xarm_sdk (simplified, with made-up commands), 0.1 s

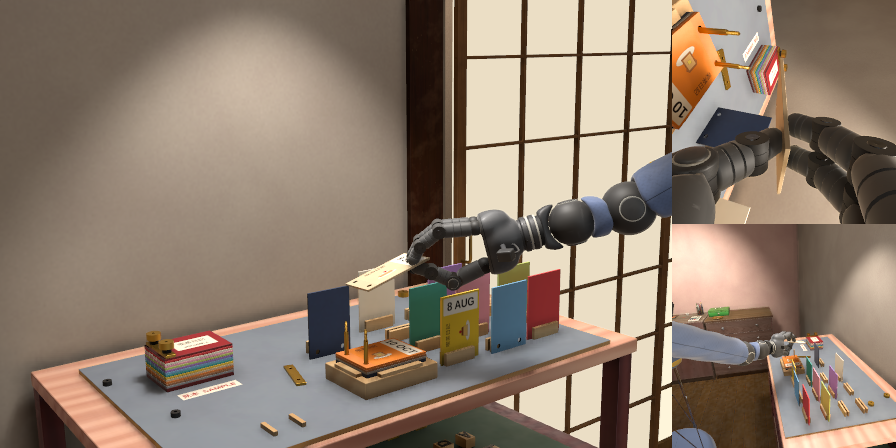R 473 -696 210, 96 8 -25, 25 7 97, 0, tips 0 -11 176, 15 10 178, -15 10 178. Base. Camera 377 673 552, 17 -97 -20, -99 -17 -2
arm.set_servo_cartesian([473.1, -695.6, 210.2, 104.6, 2.9, 95.4])
arm.set_gripper_position(0)
arm.move_thumb(0.0, -10.6, 175.8)
arm.move_index(15.2, 9.7, 177.9)
arm.move_middle(-15.2, 9.8, 177.8)
base.move(0.0, 0.0, 0.0)

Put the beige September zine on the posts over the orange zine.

arm.set_servo_cartesian([479.5, -675.5, 176.1, 97.3, 4.3, 100.6])
arm.move_thumb(0.0, 10.2, 165.2)
arm.move_index(15.2, -7.1, 170.4)
arm.move_middle(-15.2, -7.2, 169.7)
base.move(-0.1, 0.0, 0.0)
